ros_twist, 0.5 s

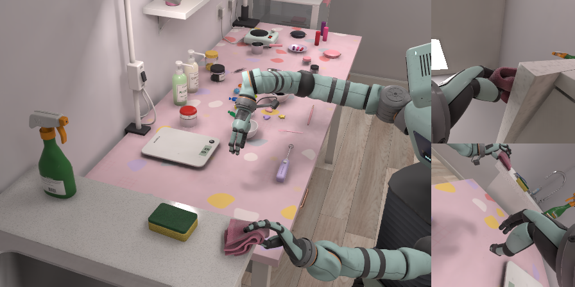R 745 -243 97, 13 12 -98, 74 65 17, 36, tips 13 15 104, 18 64 105, 4 63 106. L 926 175 166, 99 -14 -4, -3 3 -100, 10, tips 14 -57 90, 20 -71 106, 3 -89 105. Camera 1295 818 917, -34 -76 -56, -92 40 1

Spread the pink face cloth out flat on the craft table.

right_twist: {linear: {x: 0.000, y: 0.000, z: 0.000}, angular: {x: 0.00, y: 0.00, z: 0.00}}
right_gripper: {position: 0.036}
right_thumb: {thumb_x: 0.000, thumb_y: 0.000, thumb_z: 0.000}
right_index: {index_x: 0.000, index_y: 0.000, index_z: 0.000}
right_middle: {middle_x: 0.000, middle_y: 0.000, middle_z: 0.000}
left_twist: {linear: {x: 0.016, y: -0.022, z: 0.055}, angular: {x: 0.05, y: 0.06, z: -0.03}}
left_gripper: {position: 0.000}
left_thumb: {thumb_x: 0.000, thumb_y: 0.000, thumb_z: 0.000}
left_index: {index_x: 0.000, index_y: 0.000, index_z: 0.000}
left_middle: {middle_x: 0.000, middle_y: 0.000, middle_z: 0.000}
